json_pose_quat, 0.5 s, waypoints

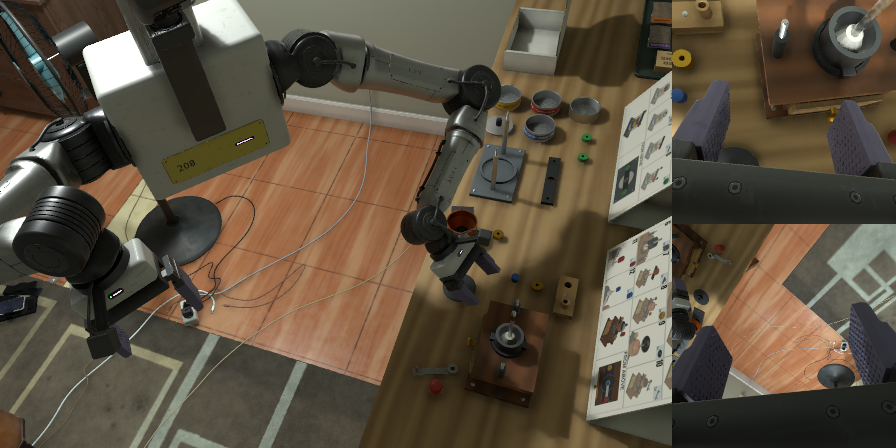R 521 -168 587, 18 19 -96, 4 -98 -18, 94. L 456 376 138, 67 37 -64, 48 -88 0, 78. Camera 981 -41 1202, -60 17 -78, 42 90 -14
{"right": {"position": [0.521, -0.168, 0.587], "rotation": [0.094, -0.991, -0.011, -0.094], "gripper": 0.094}, "left": {"position": [0.456, 0.376, 0.138], "rotation": [0.106, -0.877, -0.225, -0.410], "gripper": 0.078}}

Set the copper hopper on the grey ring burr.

{"right": {"position": [0.522, -0.168, 0.587]}, "left": {"position": [0.266, 0.451, 0.093], "rotation": [0.117, -0.871, -0.248, -0.406], "gripper": 0.094}}
